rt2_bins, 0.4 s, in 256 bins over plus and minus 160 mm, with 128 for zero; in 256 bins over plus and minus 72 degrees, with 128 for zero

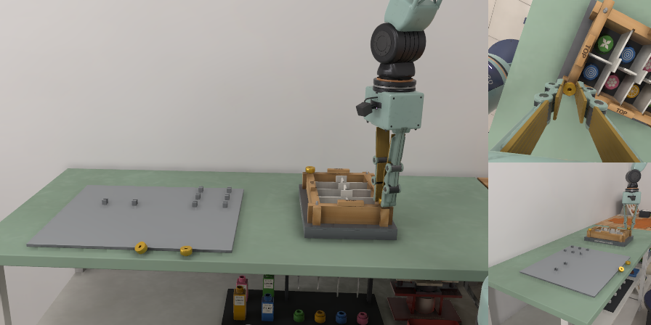R 420 -145 104, 0 1 -100, 81 -59 0, 25. Base. Camera -93 950 530, 62 -73 -29, -76 -65 0

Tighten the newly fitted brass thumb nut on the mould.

0 128 128 128 127 128 66 255 128 128 128
